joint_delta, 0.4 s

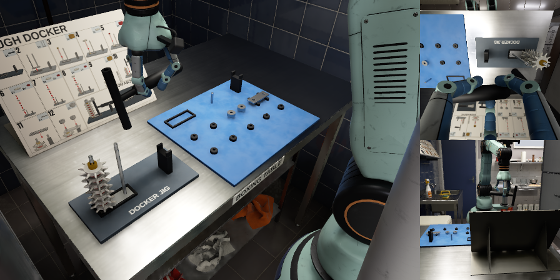R joints -9 5 96 -2 72 -46, 432 61 262, 0 -1 -100, 57 82 -1, 29, tips 0 -22 146, 18 8 145, -22 13 147. Torso joints 283. Base. Camera -13 423 598, 47 -60 -65, -76 -64 4

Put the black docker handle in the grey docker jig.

R459500501500500540485i498502500m505497498 B500500500
